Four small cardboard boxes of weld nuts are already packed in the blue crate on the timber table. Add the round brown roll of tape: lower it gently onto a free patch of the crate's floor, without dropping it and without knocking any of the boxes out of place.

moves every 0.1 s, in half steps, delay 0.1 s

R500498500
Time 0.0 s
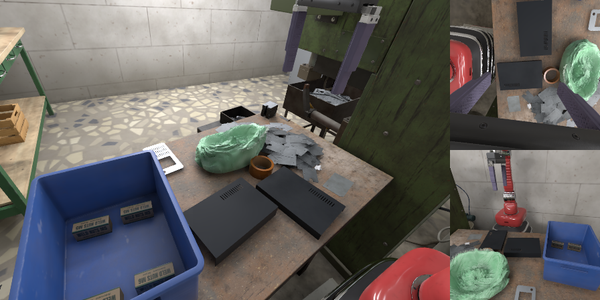C537 R554538364500600500451500587128

R499502506500506500500
R502510514500516500500
R502524527500524500500
R502534537500526500500
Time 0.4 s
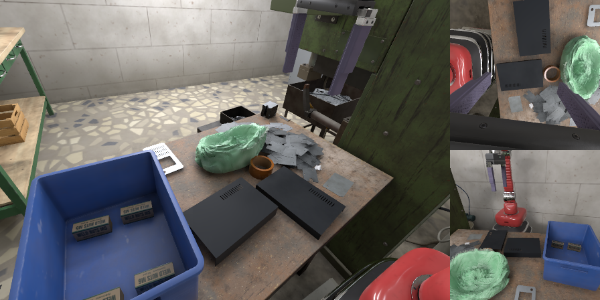C537 R554539366500600500457500590128

R502546546500528500500
R503556550500532500500
R501564551500534500500
R502564553500534500500
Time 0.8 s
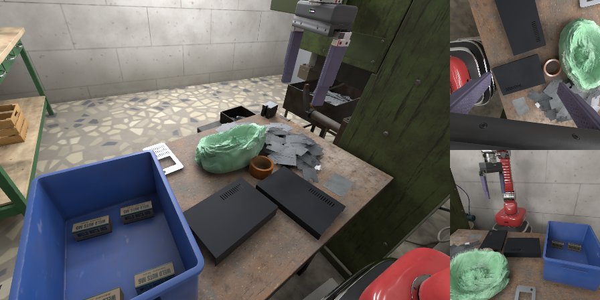C537 R554550375500600500477500597128

R503566550502536499500
R503568547502538499500
R502568543501538502500
R502568546501538502500
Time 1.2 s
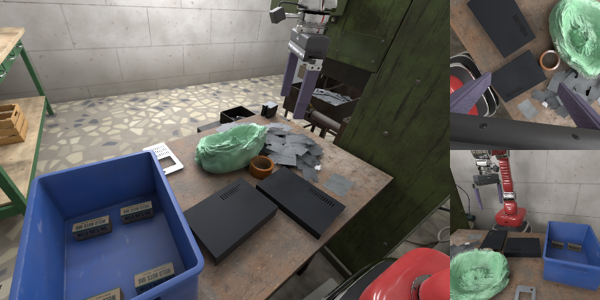C537 R555564385500600500502500600128

R503570544500538500500
R502572543502538499500
R503570541502538499500
R501570541500538500500
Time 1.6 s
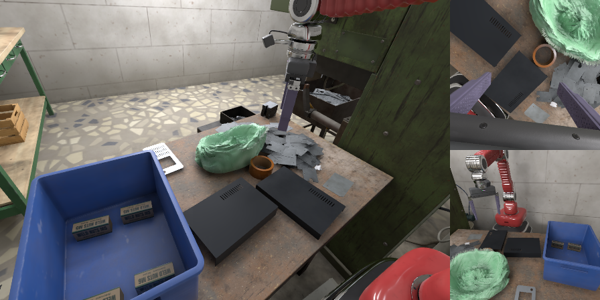C537 R555578394500600500529500596128

R501572541500538500500
R502572540501538502500
R502572537503536500500
R502574537500536500500
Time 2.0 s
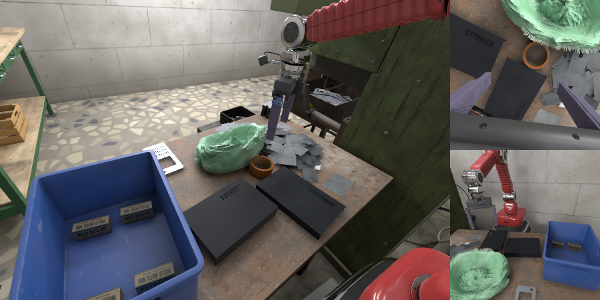C537 R555593402500600500553500585128

R501574536500534500500
R502574537501532502500
R501572533503530500500
R502572530502528499500
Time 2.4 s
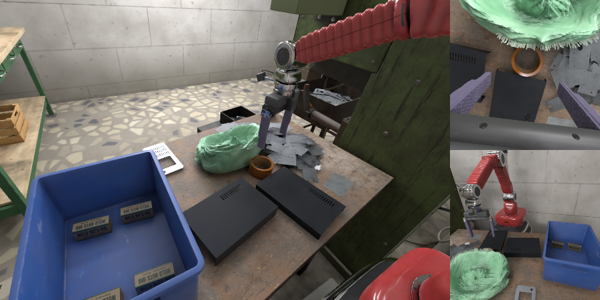C537 R556609410500600500572500570128

R499564524500524500500
R500554518500520500500
R502540512501512502500
R501528507
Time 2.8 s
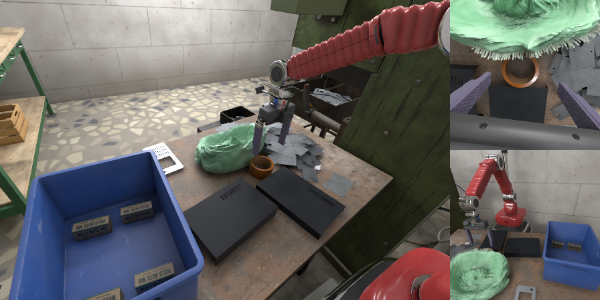C537 R556621414500600499582500557128

R501516502
hold
hold
hold
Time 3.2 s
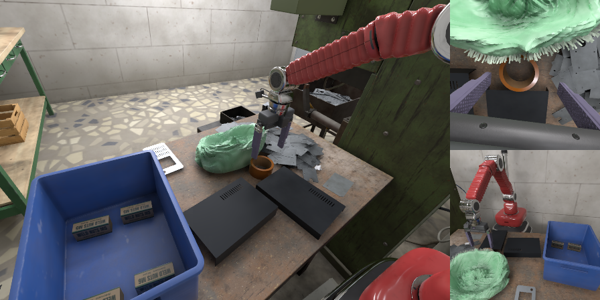C537 R556625415500600500582500557128

hold
hold
hold
R500496500
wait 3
R488512495500500500492
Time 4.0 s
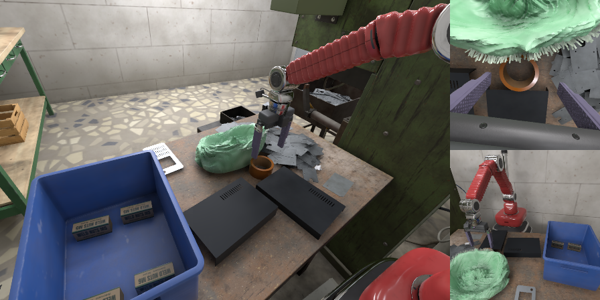C537 R556624415500600500582500557128

R477528491
R477552491
R487566497500502500500
R496574498
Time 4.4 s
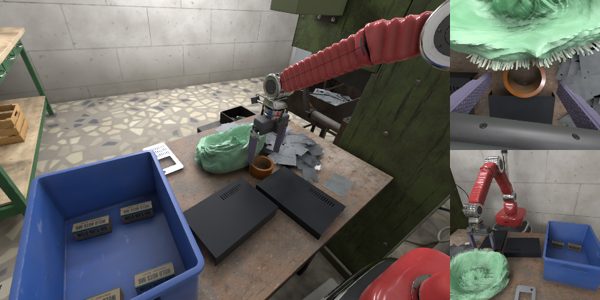C537 R552632413500600500582500557121

R499566498
R499550498
R500534500500500500460
R500518500500500500460
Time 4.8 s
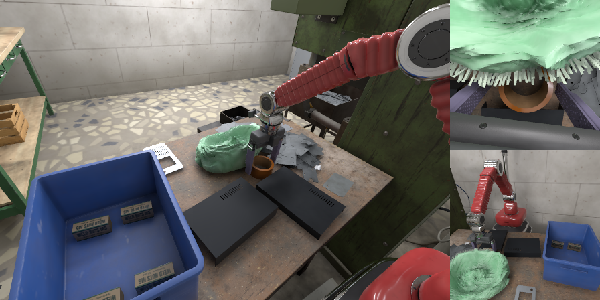C537 R552644413500600500583500556116

R500508500500500500460
R500502500500500500460
R500500500500500500460
R500498500500500500490
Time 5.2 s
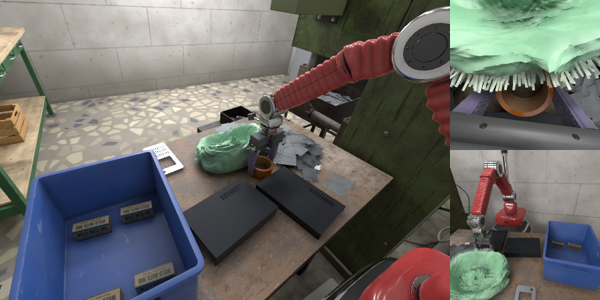C537 R552646413500600500583500556093

R500498500500500500490
R500500500500500500490
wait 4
R500482500
R500462500
R497436500
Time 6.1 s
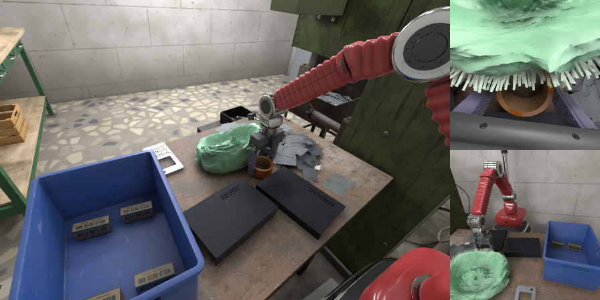C537 R552646413500600499583500556093

R495418497
R485400489
R476392481
R463394468
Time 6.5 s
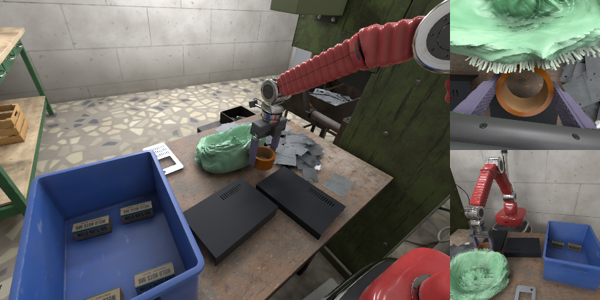C537 R551630412500600500583500556093

R453400459
R442410449
R435418444
R429428440
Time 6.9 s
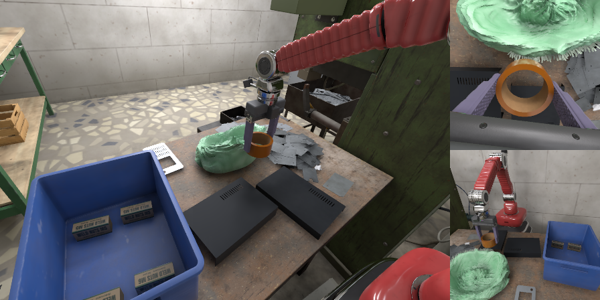C537 R542611404500600500583500556093

R426436436
R424442433
R421448430
R417454429
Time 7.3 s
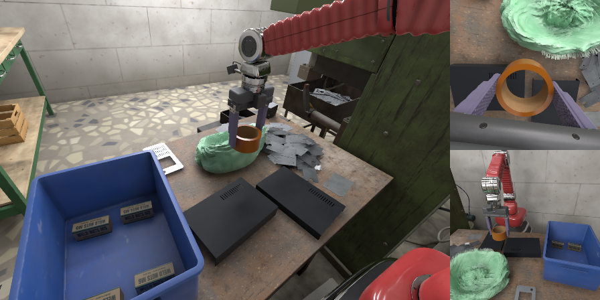C537 R527597392501600500583500556093

R416460427
R416466427
R416470427
R414474425
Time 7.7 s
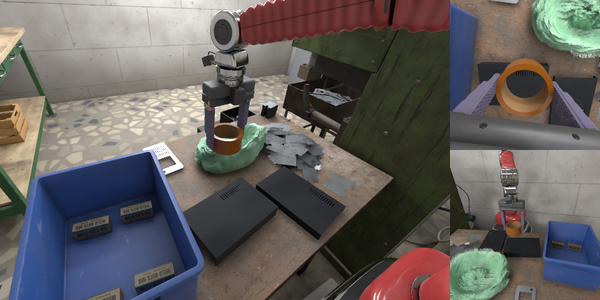C537 R510589377501600500583500556093

R413478424500498500500
R412484425
R412490425
R413496424
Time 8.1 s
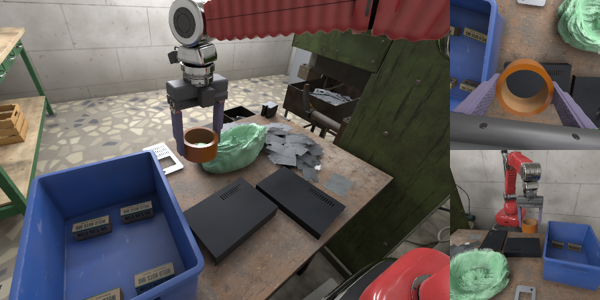C537 R493585362501600500582499557093

R412502422
R412510422
R413520424
R416530427500500503500
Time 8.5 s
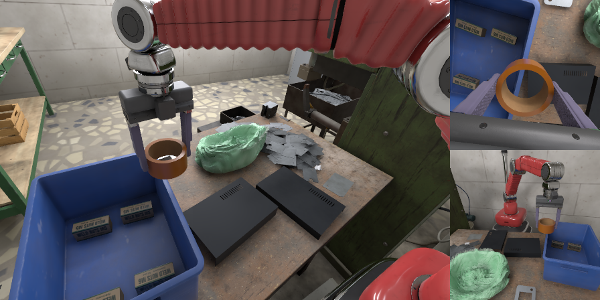C537 R475586346501600500582499557093

R418540430
R424552433
R430566441
R442580449
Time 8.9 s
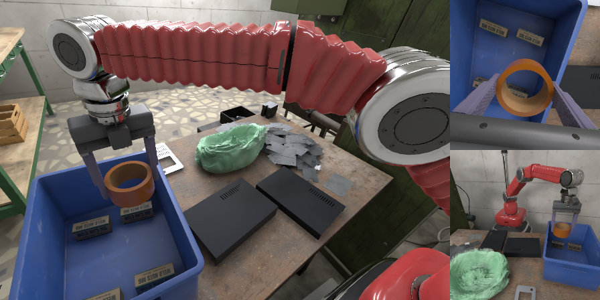C537 R458594332500600500582499557093

R453592459
R467594473
R480588483
R492566494
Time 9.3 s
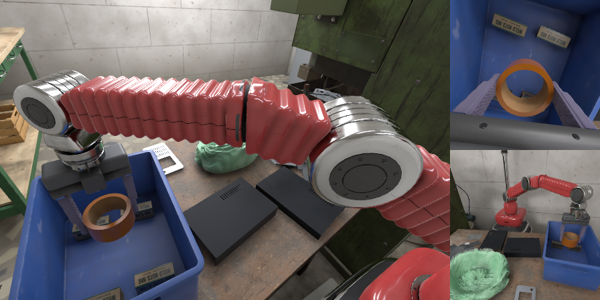C537 R448612323500600500582500557093

R497542497
R500518500
R500506500
hold
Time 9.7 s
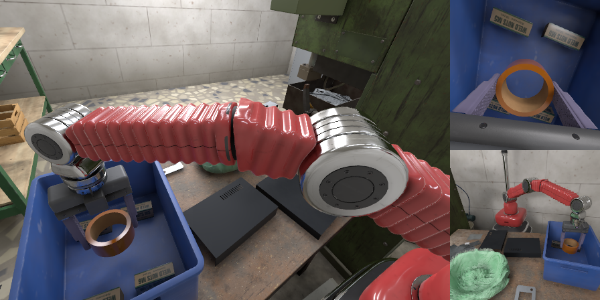C537 R447623322500600500582500557093

hold
R501516502
R501538502
R503562503
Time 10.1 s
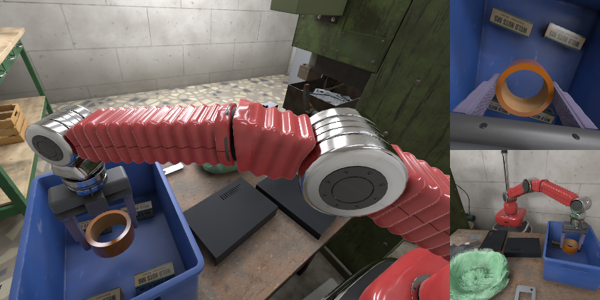C537 R447624322500600500582500557093

R501570502
R501568502
R503556500
R501538502
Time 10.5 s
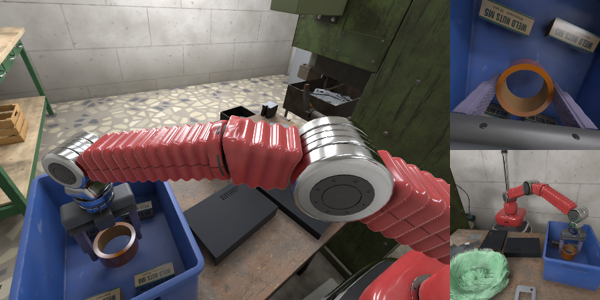C537 R447638322500600500582500557093

R500526500
R500516500
R500510500
hold
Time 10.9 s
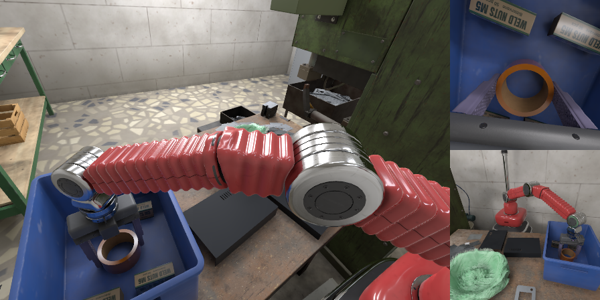C537 R447645322500600500582500557093

hold
R500496500500500500500
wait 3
R501498502500500500519
hold
hold
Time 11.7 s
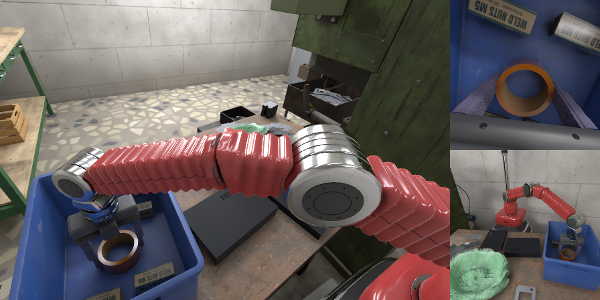C537 R447645322500600500582500557093

hold
hold
hold
hold
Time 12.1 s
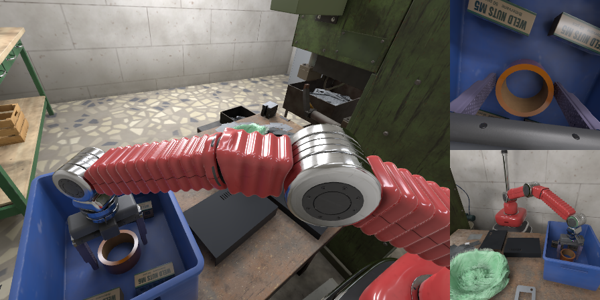C537 R447645322500600500582500557112

hold
R502496499
R502484499
R500468500502500499516
R500442500
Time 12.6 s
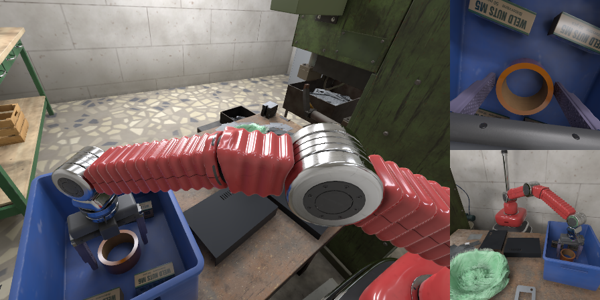C537 R447644322500600500582500557112

R500422500
R500402500
R500394500
R500388500
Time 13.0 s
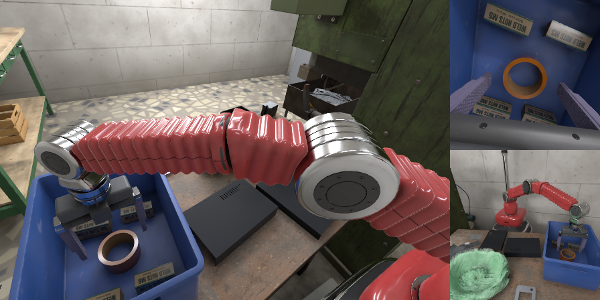C537 R447628322500600500582499557128

R499386498
R500392500
R502402499
R502422499
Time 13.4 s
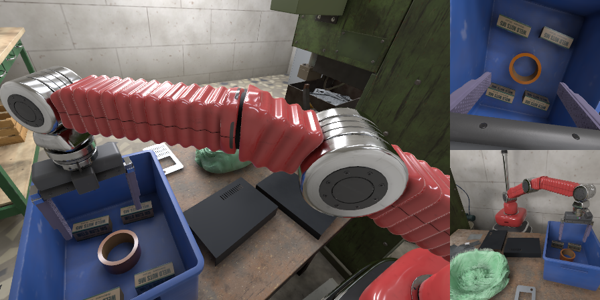C537 R447606322500600500582500557128

R500444500
R500472500
hold
hold
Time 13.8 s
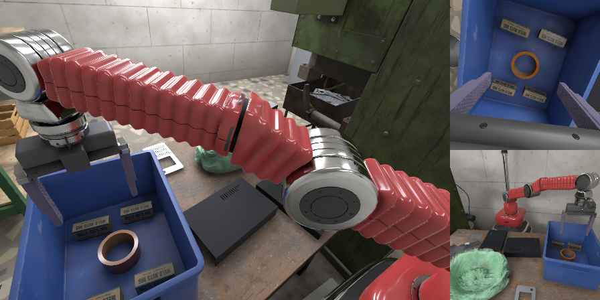C537 R447596322500600500582500557128

hold
hold
hold
hold
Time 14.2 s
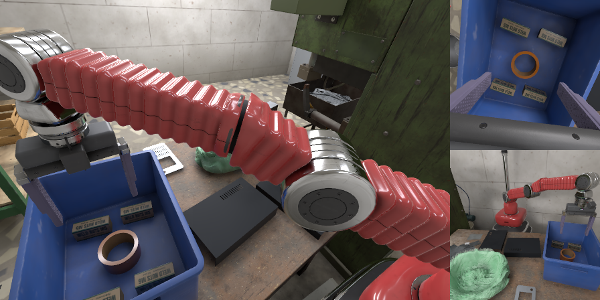C537 R447596322501600500582499557128

hold
hold
hold
hold
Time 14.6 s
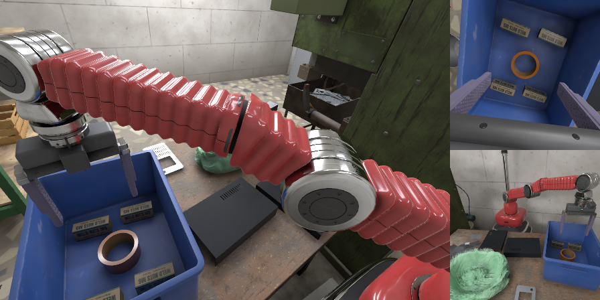C537 R447596322501600500582499557128

hold
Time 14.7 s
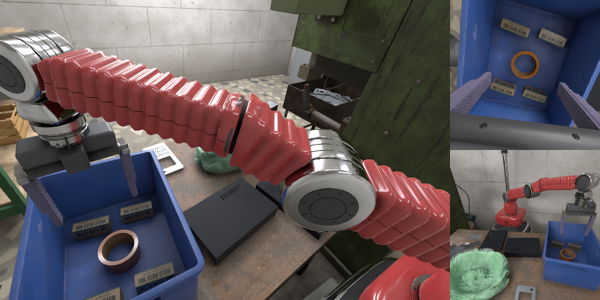C537 R447596322501600500582499557128

hold
hold
hold
hold
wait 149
done
